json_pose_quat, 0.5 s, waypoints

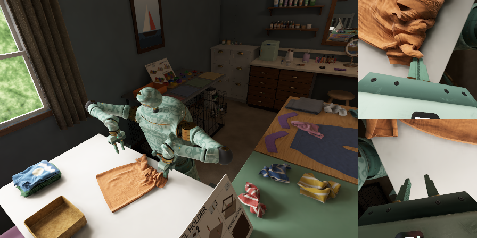R 392 -163 53, 5 16 -99, 100 -7 4, 36. L 395 236 31, 5 -18 -98, -100 -1 -5, 2. Base. Camera 1071 877 920, -69 -53 -49, -58 81 -6
{"right": {"position": [0.392, -0.163, 0.053], "rotation": [0.043, -0.728, -0.680, -0.074], "gripper": 0.036}, "left": {"position": [0.395, 0.236, 0.031], "rotation": [0.043, 0.705, -0.703, 0.082], "gripper": 0.002}, "base": [0.000, 0.000, 0.000]}

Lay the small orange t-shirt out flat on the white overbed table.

{"right": {"position": [0.374, -0.102, 0.093], "rotation": [0.053, -0.816, -0.574, -0.050], "gripper": 0.042}, "left": {"position": [0.396, 0.236, 0.032], "rotation": [0.041, 0.706, -0.702, 0.083], "gripper": 0.000}, "base": [0.000, 0.000, -0.001]}
